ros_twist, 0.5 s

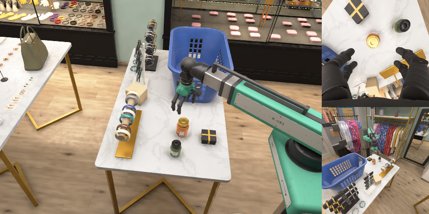R 512 -347 233, 0 0 -100, 60 80 0, 96, tips 18 -56 147, 18 56 147, -18 56 147, -18 -56 147. Camera 560 616 1135, 5 -72 -69, -99 -10 3

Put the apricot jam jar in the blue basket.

twist: {linear: {x: -0.001, y: 0.000, z: -0.076}, angular: {x: 0.00, y: 0.00, z: 0.00}}
gripper: {position: 0.096}
thumb: {thumb_x: 0.000, thumb_y: 0.000, thumb_z: 0.000}
index: {index_x: 0.000, index_y: 0.000, index_z: 0.000}
middle: {middle_x: 0.000, middle_y: 0.000, middle_z: 0.000}
ring: {ring_x: 0.000, ring_y: 0.000, ring_z: 0.000}
